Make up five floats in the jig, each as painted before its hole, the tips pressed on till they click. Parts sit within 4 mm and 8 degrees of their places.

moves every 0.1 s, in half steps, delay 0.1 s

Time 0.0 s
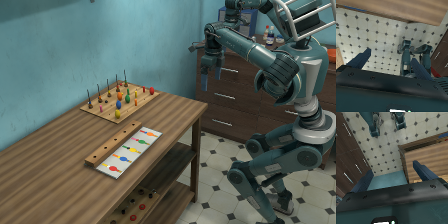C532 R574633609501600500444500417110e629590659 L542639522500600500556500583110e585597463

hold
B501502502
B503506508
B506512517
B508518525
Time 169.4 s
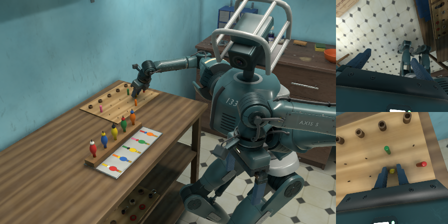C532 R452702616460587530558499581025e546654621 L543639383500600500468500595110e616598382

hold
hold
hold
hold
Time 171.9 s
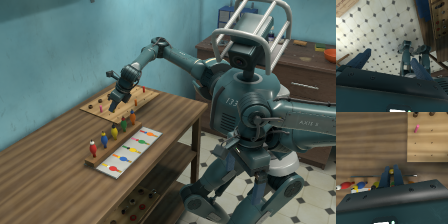C532 R434674532454587519536499593011e486624591 L543639383500600500468500595110e616598382

R477472392500490500500e460468410
R478474391500490500500
R478476394498490501500
R478482401498492501500
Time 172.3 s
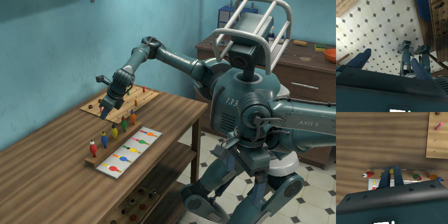C532 R429668508453587515529499596011e477617571 L543639383500600500468500595110e617598382

R482490413498494501500
R485502426500494500500
R488516444
R492526459
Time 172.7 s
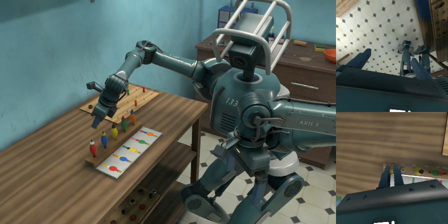C532 R425666489452587513524499597011e473616554 L543639383500600500468500595110e616597382

R495528476498498501500
R497524490
R499514498500498500500
hold
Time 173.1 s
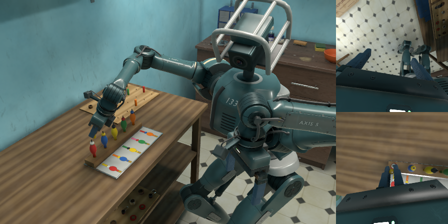C532 R424672483452587512523500597011e472619549 L543639383500600500468500595110e616597382

hold
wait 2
R492500503
R485500506
R483504508
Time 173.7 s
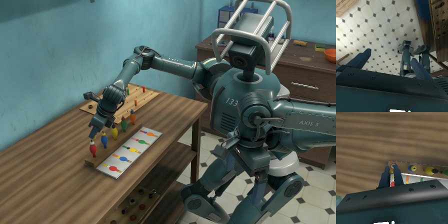C532 R424672483452587512522499597011e472619549 L543639383500600500468500595110e616598382

R485506506
R490508503
R496508501
R497510500
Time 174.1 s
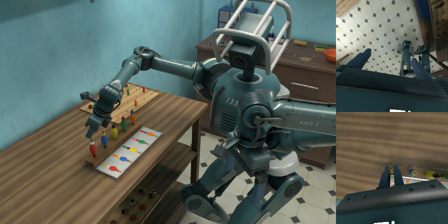C532 R420673484452587512522499597011e471620549 L543639383500600500468500595110e616598382

R500512500
R500518500
R500524500
R500532500
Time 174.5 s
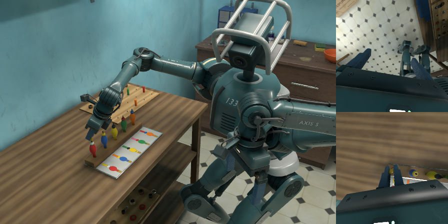C532 R420675484451587511522500597011e471621549 L543639383500600500468500595110e616597382

R501538502
R501540502
R500528503
R500516503
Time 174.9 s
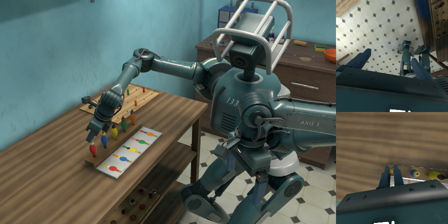C532 R420677484450586511522500597011e471623549 L543639383500600500468500595110e616597382

R500504503
R498502501
hold
hold
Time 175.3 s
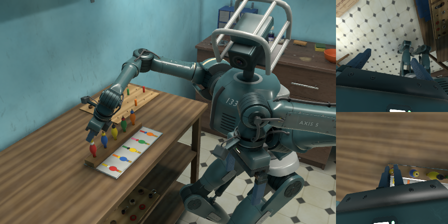C532 R420677484451587512522499597011e471622549 L543639383500600500468500595110e616598382

hold
R500496500
R500492500
hold
hold
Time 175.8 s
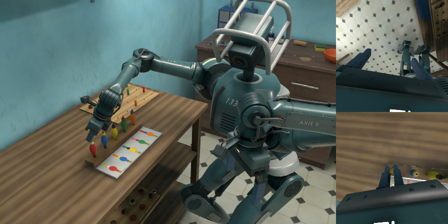C532 R420677484452587512522499597011e471622549 L543639383500600500468500595110e616598382

hold
R500504500
R500508500e500496497
hold
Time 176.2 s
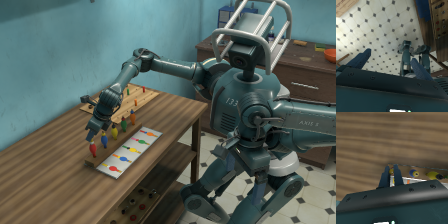C532 R420677484452587512522499597011e471622549 L543639383500600500468500595110e616597382

hold
R500502500
hold
R500502500500500500515
hold
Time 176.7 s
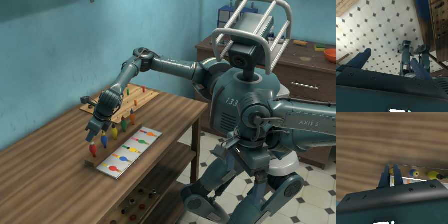C532 R420677484452587512522499597011e471621549 L543639383500600500468500595110e616597382

hold
hold
hold
hold
R509484498
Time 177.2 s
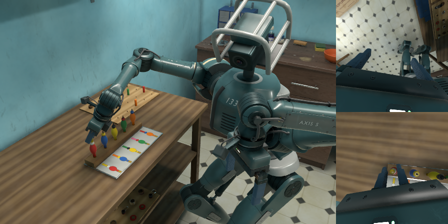C532 R420678484452587512522499597026e471622549 L543639383500600500468500595110e617597382

R516470498
R524460499
R528460504500502500500
R528464514500504500500
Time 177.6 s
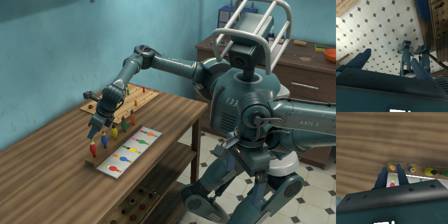C532 R424671484452587512522499597026e472619549 L543639383500600500468500595110e617597382

R528472524
R526480535500502500500
R525488544500504500500
R525498554500504500500
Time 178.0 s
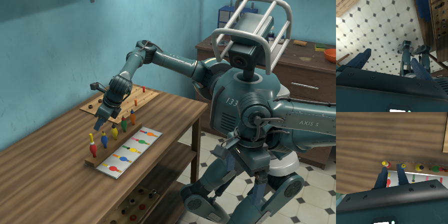C532 R430666490451587513525500597026e473615555 L543639383500600500468500595110e616597382

R524506562500506500500
R524516579502508499500
R525522594502508499500
R527526602500508500500e534516592
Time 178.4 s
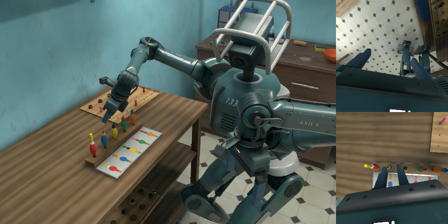C532 R435668505452587515529499596026e476616568 L543639383500600500468500595110e616597382

R528526607500510500500e541520592
R528528607499512498500e547526590
R528528607500510497500
R528528607502510499500
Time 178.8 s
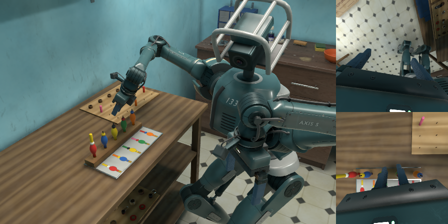C532 R441673528454587518536500593026e485621588 L543639383500600500468500595110e616597382

R528528607500512500500
R528528607500512500500
R529530608502510499500
R528530607502510499500
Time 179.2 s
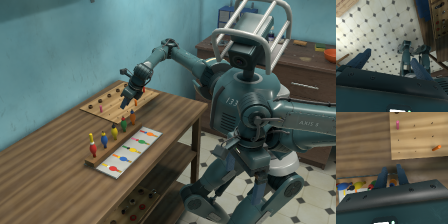C532 R448680554456587522544500590026e504634610 L543639383500600500468500595110e617597382

R528528607500510500500
R528528607500510500500
R528530607502508499500e604558532
R526532598502506499500e598554521
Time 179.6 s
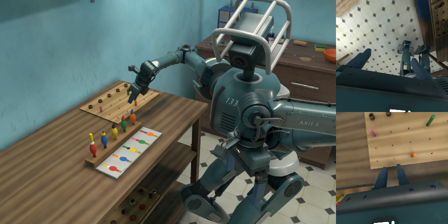C532 R453686574457587524549500587026e521643618 L543639383500600500468500595110e617597382

R522532586500506500500e586544511
R515526556e555526504
R507520530
R503510510
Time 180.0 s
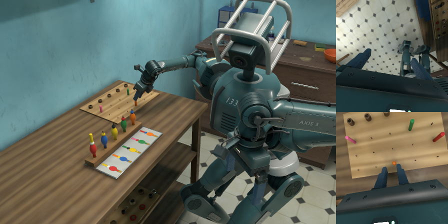C532 R458692589458587525552500586026e539653621 L543639383500600500468500595110e617597382

hold
R500500500
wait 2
R494512505
R487524510
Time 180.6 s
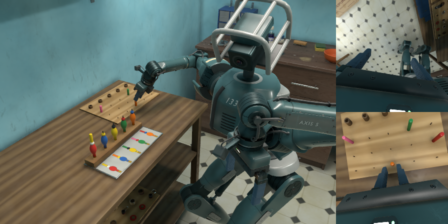C532 R458693590458587526552500586026e540653621 L543639383500600500468500595110e616597382

R483536510
R481538512
R486530511
R492516506
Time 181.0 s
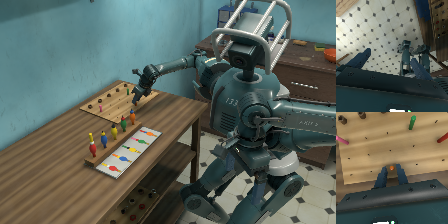C532 R454700593458587526552500585026e539652621 L543639383500600500468500595110e616597382

hold
hold
R500500500500500500474
hold
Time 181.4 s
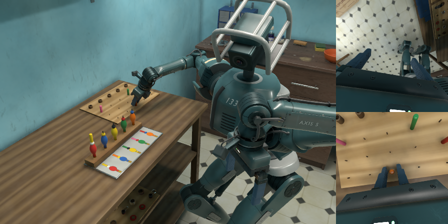C532 R453702593458587526552500586026e539652621 L543639383500600500468500595110e616597382

hold
hold
hold
hold
R500486500
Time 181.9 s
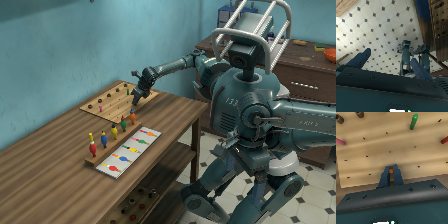C532 R453702593458587526552500585011e539652621 L543639383500600500468500595110e616597382

R500472497
R499468488
R495468474
R488466447501496502500
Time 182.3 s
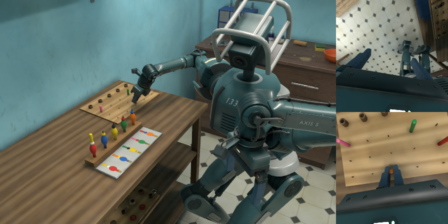C532 R453697592458587526552500585011e538651621 L543639383500600500468500595110e616597382

R482464423500494500500
R480464407500492500500
R478464401500492500500
R477466400500490500500
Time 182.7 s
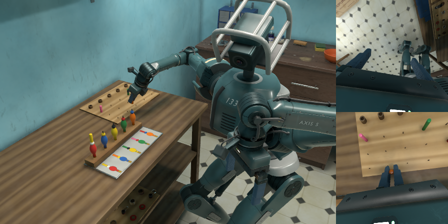C532 R450689578457587524549500587011e525645619 L543639383500600500468500595110e616597382

R478466397500490500500
R479466398500490500500e413442448
R479466398500488500500
R477464400500488500500
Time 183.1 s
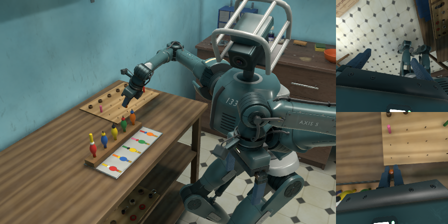C532 R445682556455587522542499591011e505634610 L543639383500600500468500595110e616598382

R477468400499488498500
R477468400498488501500
R479466398498488501500
R479466398500488500500
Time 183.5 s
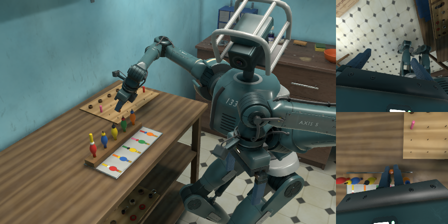C532 R440675534453587518534499594011e490624595 L543639383500600500468500595110e616598382

R478468401500490500500e457464420
R480474407498490501500e465470424
R482480413498492501500e472474426
R484492429500494500500e478486437
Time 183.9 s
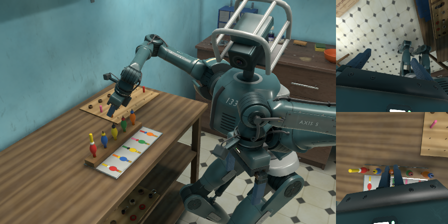C532 R436668513452587514527499596011e480616578 L543639383500600500468500595110e616597382

R488500444500496500500
R490514457498496501500
R493522470
R495526484500498500500
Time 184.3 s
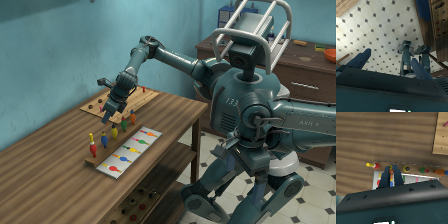C532 R433668500452587512524499597011e476615566 L543639383500600500468500595110e616597382

R498522491
R500512497
R500504500
hold
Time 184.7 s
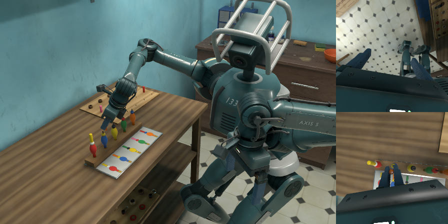C532 R433672497451587512523499597011e475617564 L543639383500600500468500595110e616597382

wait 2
R492500503
R485500506
R483502508
R485504506
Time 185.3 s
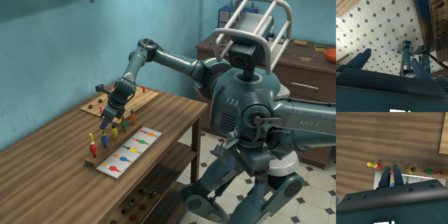C532 R431672498452587512523499597011e475617564 L543639383500600500468500595110e617597382

R490506503
R496508501
R499510498
R500512500
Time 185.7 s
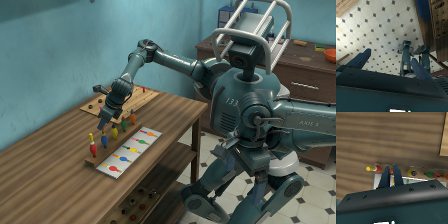C532 R429674499452587512523499597011e475618564 L543639383500600500468500595110e616597382

R500518500
R500524500
R500532500
R501536502
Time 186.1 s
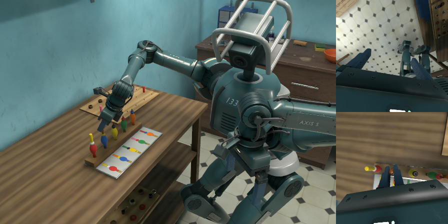C532 R429676498451586512523500597011e474619564 L543638383500600500468500595110e616597382

R501538504
R501534504
R501514504
R500502503
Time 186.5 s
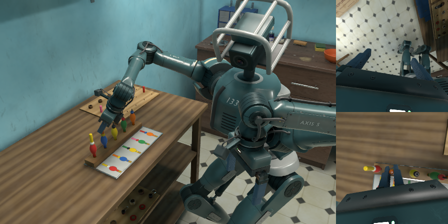C532 R429677498450586511523500597011e474620564 L543639383500600500468500595110e617597382

R500500503
hold
hold
hold
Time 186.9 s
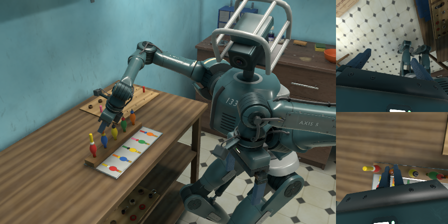C532 R429677499451587512523499597011e474620564 L543639383500600500468500595110e616597382

R500494500
R500490500
hold
hold
hold
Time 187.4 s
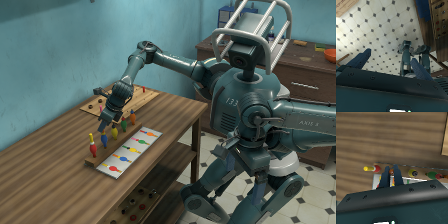C532 R429676499452587512523499597011e474619564 L543639383500600500468500595110e616597382

R499504498
R500508500
hold
R500502500
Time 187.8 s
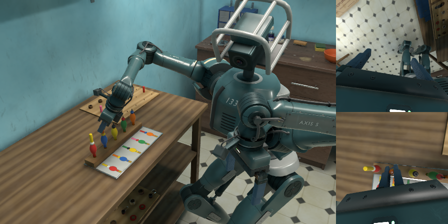C532 R429677499452587512523499597011e474620564 L543639383500600500468500595110e616597382

hold
hold
R500500500500500500515
hold
hold
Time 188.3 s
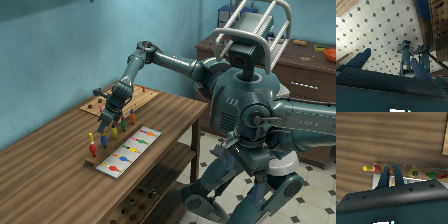C532 R429677499452587512523499597018e474620564 L543639383500600500468500595110e616597382

hold
hold
hold
R507486500
R516472498
